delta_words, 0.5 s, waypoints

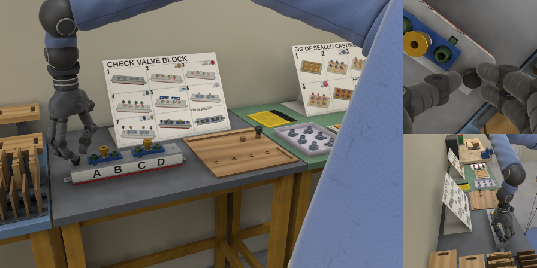R -340 430 889, 0 100 1, -55 1 -83, 19, tips 0 -21 175, 15 17 176, -15 24 178. Camera 520, 0 39 92, 100 0 0

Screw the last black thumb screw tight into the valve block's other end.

R right 79 up 35 away 40 ccw 12 open 9t500496501i500507502m500501499
